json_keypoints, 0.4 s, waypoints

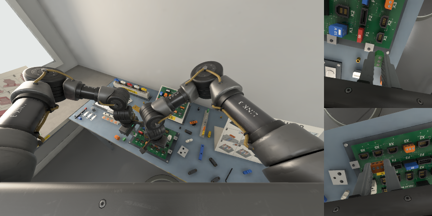R 334 32 120, 1 -1 -100, 42 91 0, 22. L 414 182 119, 1 0 -100, -91 42 -1, 14. Base. Head 0 52. Camera 117 3 739, 62 0 -78, 0 -100 0
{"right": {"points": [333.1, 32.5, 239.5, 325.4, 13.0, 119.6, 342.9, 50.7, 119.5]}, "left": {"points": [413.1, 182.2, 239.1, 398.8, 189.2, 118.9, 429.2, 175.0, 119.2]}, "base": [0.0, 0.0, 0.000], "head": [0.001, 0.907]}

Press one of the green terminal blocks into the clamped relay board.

{"right": {"points": [339.0, 30.2, 237.4, 334.9, 20.7, 117.4, 343.4, 38.9, 117.4]}, "left": {"points": [419.3, 180.0, 237.4, 410.2, 184.5, 117.4, 428.3, 176.1, 117.4]}, "base": [1.2, 0.0, -0.004]}
